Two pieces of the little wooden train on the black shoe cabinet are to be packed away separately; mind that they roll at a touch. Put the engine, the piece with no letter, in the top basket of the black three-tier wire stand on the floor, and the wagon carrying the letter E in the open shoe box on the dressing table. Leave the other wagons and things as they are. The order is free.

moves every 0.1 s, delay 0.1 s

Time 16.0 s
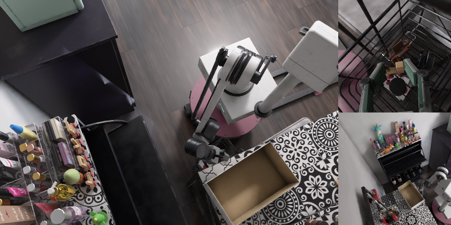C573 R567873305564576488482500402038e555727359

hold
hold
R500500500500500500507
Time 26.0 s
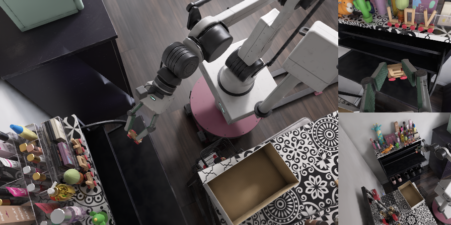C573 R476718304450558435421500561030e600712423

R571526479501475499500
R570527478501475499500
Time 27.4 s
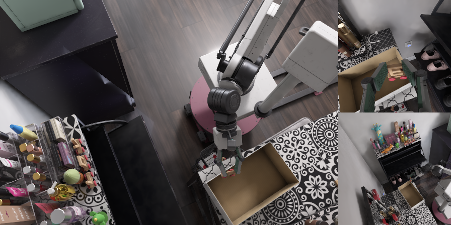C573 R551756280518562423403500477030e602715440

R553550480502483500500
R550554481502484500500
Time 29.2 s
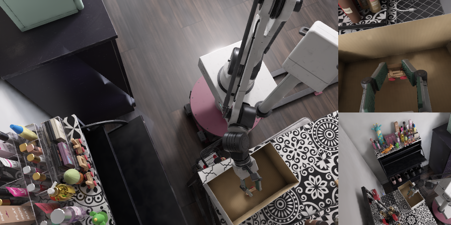C573 R583814268539565435414500449030e585710412

hold
R500500500501500500515
hold
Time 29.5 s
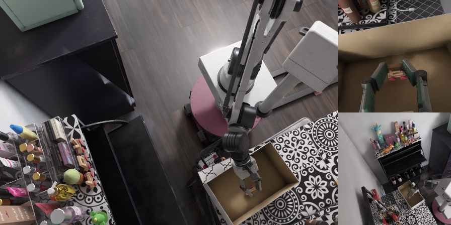C573 R583814268539565435414500449030e585710412

hold
hold
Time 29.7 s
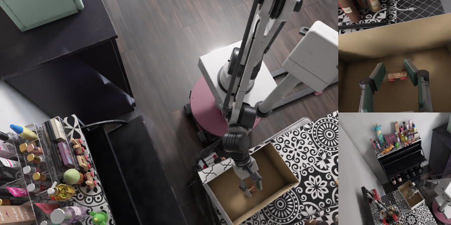C573 R583814268539566435414501449045e585710412

hold
hold
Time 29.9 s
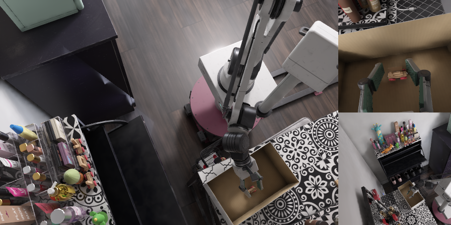C573 R583814268539566436414501449046e585710412

R500497500
R500492500
R500484500
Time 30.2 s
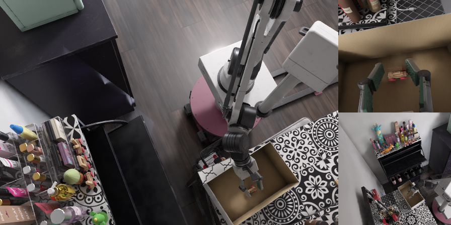C573 R583813268539566436414501449046e586710412

R499477500
R498471501
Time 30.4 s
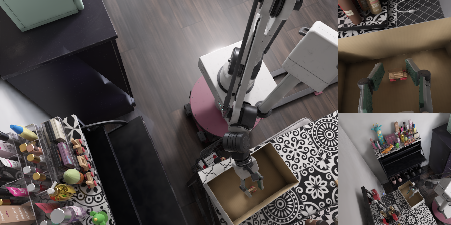C573 R583811268539566436414501449046e586710413

R497467502500501500500
R495464502
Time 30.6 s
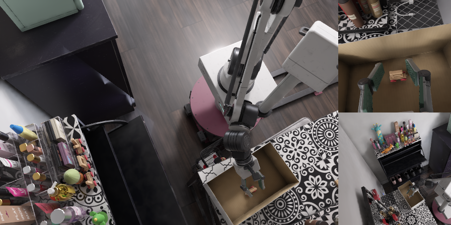C573 R583806268539566436414501449046e587710416

R492461503499502500500
R489458504499502500500
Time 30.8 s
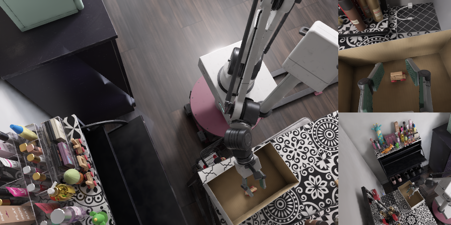C573 R582800269538566436414501449046e588710420

R486455506499503500500
R484457506499504500534
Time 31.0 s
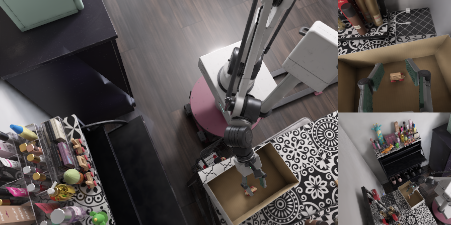C573 R580793269538566435413500450046e589711424

R484462506499504500500
R487473505
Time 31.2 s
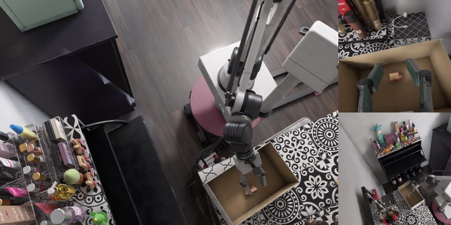C573 R577786270536566434412500452053e590711428

R492484503499502500500
hold
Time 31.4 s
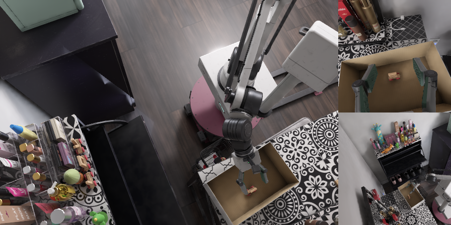C573 R575781271535566433411500454079e592712430

hold
hold
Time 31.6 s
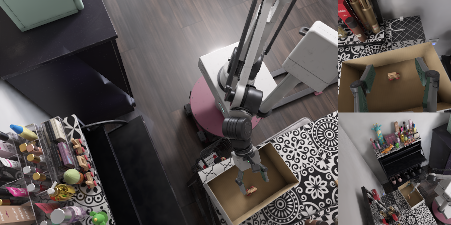C573 R575780271535565433411500454080e592712431

hold
hold
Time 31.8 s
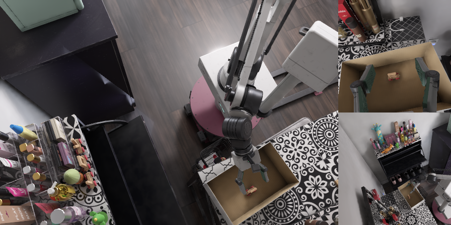C573 R575780271535565432411500454080e592712432

hold
hold
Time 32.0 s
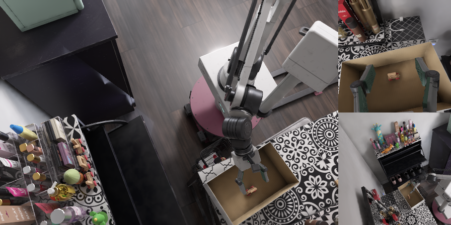C573 R575780271535565432411500454080e592712432

hold
hold
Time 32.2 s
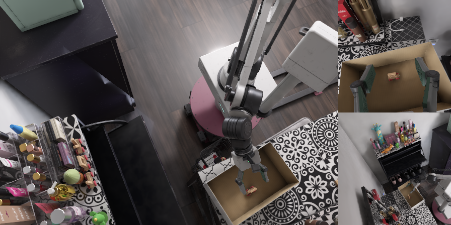C573 R575780271535565432411500454080e592712432

hold
hold
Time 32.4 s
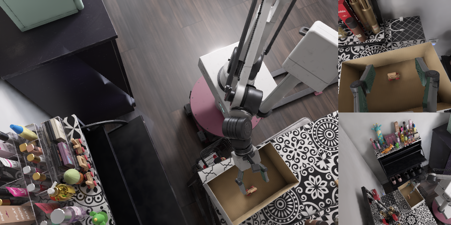C573 R575780271535565432411500454080e592712432

done
